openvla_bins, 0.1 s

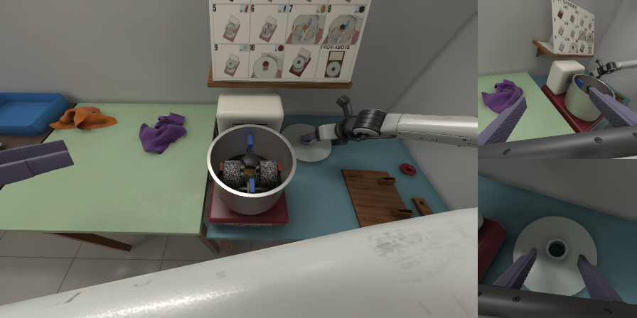R 308 -90 689, -9 0 100, 99 -13 9, 83. L -330 -12 312, 68 -34 65, 73 20 -65, 128. Base. Camera 594, 0 -57 -82

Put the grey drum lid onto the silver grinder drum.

129 128 130 127 127 127 172 128 128 128 128 128 128 255 128 128 128
